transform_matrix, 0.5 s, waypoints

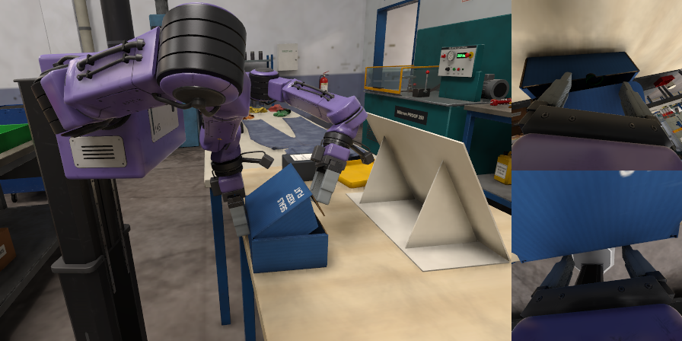R 311 -86 67, 17 3 -99, 15 -99 0, 88. L 491 -55 109, -35 -38 -86, 11 -93 36, 88. Base. Camera 397 -770 413, -7 95 -31, 100 6 -4
right matrix: 0.974 0.150 0.167 0.311 0.148 -0.989 0.030 -0.086 0.169 -0.005 -0.986 0.067; gripper: 0.088
left matrix: 0.930 0.111 -0.351 0.491 -0.031 -0.926 -0.375 -0.055 -0.367 0.360 -0.858 0.109; gripper: 0.088
base: 0.000 0.000 0.000

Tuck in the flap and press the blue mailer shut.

right matrix: 0.974 0.147 0.170 0.312 0.144 -0.989 0.025 -0.086 0.172 0.000 -0.985 0.066
left matrix: 0.922 0.025 -0.387 0.492 -0.099 -0.950 -0.297 -0.057 -0.375 0.312 -0.873 0.109
